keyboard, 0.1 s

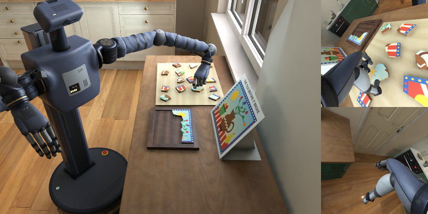R -363 578 581, 0 100 0, 77 0 -64, 96, tips 15 -12 123, 21 106 124, 4 106 125, -13 107 122, -28 104 102. L 216 854 1318, 0 100 0, 50 0 86, 33, tips 15 -14 109, 15 -80 110, 6 -43 74, -10 -40 66, -21 -39 60. Base. Camera 891, -1 61 79, 100 1 0

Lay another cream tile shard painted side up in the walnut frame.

L> d1 f6
